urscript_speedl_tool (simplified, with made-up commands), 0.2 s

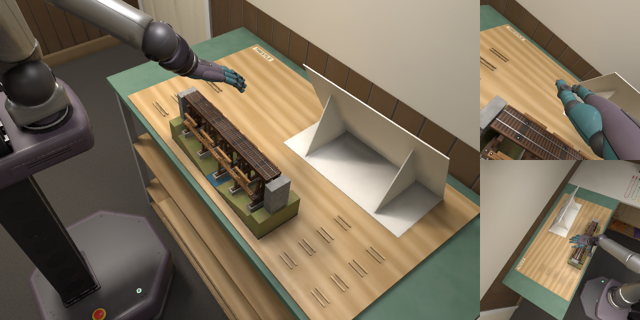R -86 639 791, -1 100 0, 81 1 59, 30, tips 62 101 74, 26 140 100, 4 150 105, -17 139 104, -42 115 92. Base. Camera 861, 0 74 67, 100 0 0

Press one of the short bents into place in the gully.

speedl(in_tool([0.000, 0.000, 0.000, 0.00, 0.00, 0.00]), a=5)
rq_move(241)
set_thumb([-0.002, -0.075, 0.051])
set_index([-0.048, -0.202, 0.138])
set_middle([-0.006, -0.221, 0.086])
set_ring([0.001, -0.097, 0.051])
set_little([0.008, -0.011, 0.013])
set_base([0.000, 0.000, 0.00])
